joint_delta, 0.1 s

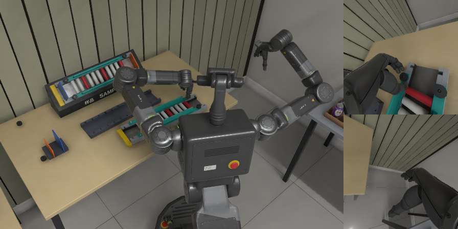R joints 120 71 -72 105 -94 94 -147, 474 -368 267, 0 0 -100, 100 0 0, 96, tips 15 -12 123, 21 106 124, 4 106 125, -13 107 122, -28 104 102. L joints 117 24 -106 111 66 -62 75, 499 -5 64, 0 0 -100, -93 36 0, 33, tips 15 -23 124, 24 -70 126, 7 -71 125, -10 -40 66, -21 -39 60. Torso joints 186. Base. Camera -791 372 1260, 69 -15 -71, -19 -98 3

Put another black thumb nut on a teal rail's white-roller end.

R498501499501499498500500t500500500 L534503518492552488472501t500500500i500500500m500500500r500500500l500500499 T501 B500500500
